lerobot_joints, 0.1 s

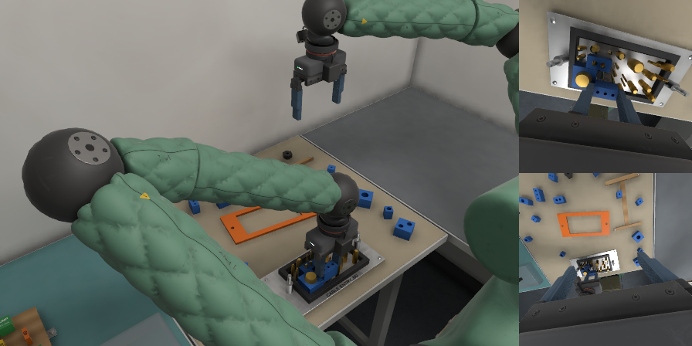R joints 126 40 -94 109 -58 98 -110, 632 -109 1143, 0 0 -100, 0 -100 0, 110. L joints 129 27 -116 140 109 -61 100, 436 15 866, 0 0 -100, 0 -100 0, 41. Torso joints 458. Camera -22 534 1653, 64 -47 -61, -60 -80 -1
{"right_j1.pos": 125.8, "right_j2.pos": 39.7, "right_j3.pos": -94.4, "right_j4.pos": 108.9, "right_j5.pos": -58.2, "right_j6.pos": 98.5, "right_j7.pos": -109.5, "right_grip.pos": 100, "left_j1.pos": 129.5, "left_j2.pos": 26.8, "left_j3.pos": -116.4, "left_j4.pos": 139.9, "left_j5.pos": 109.3, "left_j6.pos": -60.6, "left_j7.pos": 99.8, "left_grip.pos": 37, "t1.pos": 458.3}

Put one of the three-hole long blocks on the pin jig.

{"right_j1.pos": 125.8, "right_j2.pos": 39.7, "right_j3.pos": -94.4, "right_j4.pos": 108.9, "right_j5.pos": -58.2, "right_j6.pos": 98.5, "right_j7.pos": -109.5, "right_grip.pos": 100, "left_j1.pos": 129.5, "left_j2.pos": 26.8, "left_j3.pos": -116.4, "left_j4.pos": 139.9, "left_j5.pos": 109.4, "left_j6.pos": -60.7, "left_j7.pos": 99.8, "left_grip.pos": 52, "t1.pos": 458.3}
